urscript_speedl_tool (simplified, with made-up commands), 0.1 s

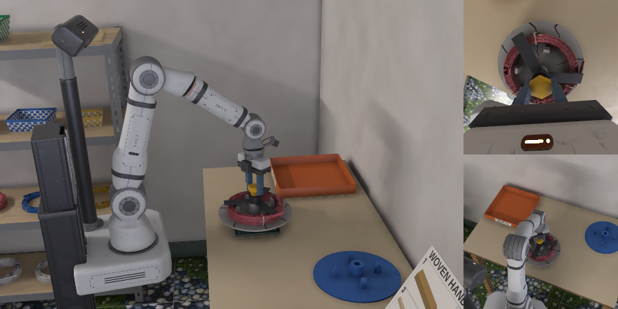R 44 869 1714, 0 100 0, 66 0 -75, 38. Base. Camera 1002, -2 40 92, 100 4 0

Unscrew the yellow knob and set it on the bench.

speedl(in_tool([0.000, 0.000, 0.000, 0.01, 0.00, -2.10]), a=5)
rq_move(253)
set_base([0.000, 0.000, 0.00])
